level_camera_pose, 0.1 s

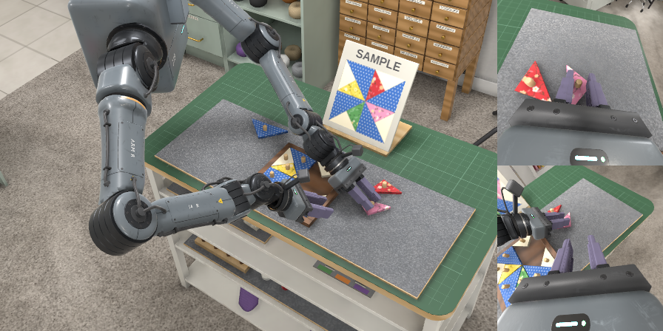R 89 1063 915, 76 60 24, 30 0 -95, 30. L 229 1178 1025, 63 55 -54, -65 0 -76, 26. Base. Camera 1217, -6 70 71, 100 9 0
R522766479576560524530500405030 L557794506563555446435500424026 B500500500

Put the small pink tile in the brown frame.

L557795506563555446435500424000
